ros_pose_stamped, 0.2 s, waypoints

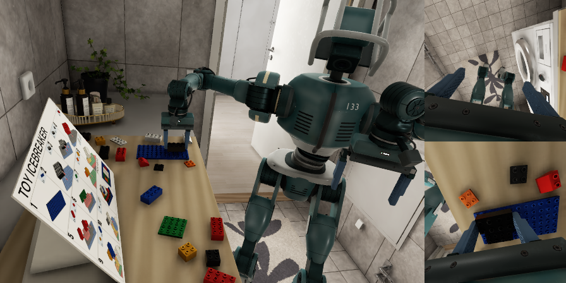R 193 -476 70, -1 1 -100, 48 -88 -1, 62. L 438 78 224, 0 0 -100, 0 -100 0, 110. Base. Camera 1031 -122 562, -86 -23 -45, -31 94 12
right_pose: {position: {x: 0.1928, y: -0.4759, z: 0.0697}, orientation: {x: -0.969, y: -0.248, z: 0.003, w: 0.005}}
right_gripper: {position: 0.0624}
left_pose: {position: {x: 0.4381, y: 0.0784, z: 0.2243}, orientation: {x: 1.000, y: 0.000, z: 0.002, w: 0.001}}
left_gripper: {position: 0.1100}
base: {forward: 0.0000, left: 0.0000, turn_left: 0.000}

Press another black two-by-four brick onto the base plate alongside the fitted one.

right_pose: {position: {x: 0.1769, y: -0.4808, z: 0.0537}, orientation: {x: -0.969, y: -0.248, z: 0.007, w: 0.005}}
right_gripper: {position: 0.0539}
left_pose: {position: {x: 0.4380, y: 0.0788, z: 0.2224}, orientation: {x: 1.000, y: 0.000, z: 0.001, w: 0.000}}
base: {forward: 0.0000, left: -0.0001, turn_left: 0.000}
